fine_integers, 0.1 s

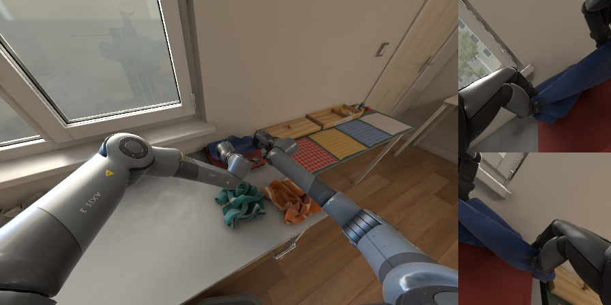R 761 -202 866, 48 19 -86, 80 29 52, 4, tips 14 29 123, 24 48 124, 6 50 126, -13 49 122. L 693 -33 866, 49 18 -85, -80 -28 -52, 3, tips 18 -31 124, 24 -51 125, 6 -50 126, -13 -48 121. Base. Head -5 42. Camera 134 -8 1383, 74 -6 -67, -9 -100 0
76096,-20180,86555,15822,22698,6378,363,1440,2898,12332,2356,4809,12409,560,5012,12614,-1272,4891,12159,69319,-3291,86617,-21655,15331,-4240,316,1798,-3125,12431,2385,-5144,12517,560,-5038,12611,-1263,-4793,12138,0,0,0,-868,7329

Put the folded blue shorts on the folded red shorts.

74262,-20823,84793,15862,22864,6179,0,1916,5320,11527,2238,3396,11739,560,4055,12098,-1220,4813,12130,67445,-3962,84910,-21806,15433,-4118,0,1995,-5887,11430,2270,-3475,11771,560,-4098,12124,-1266,-4706,12085,-4,0,3,-877,7337
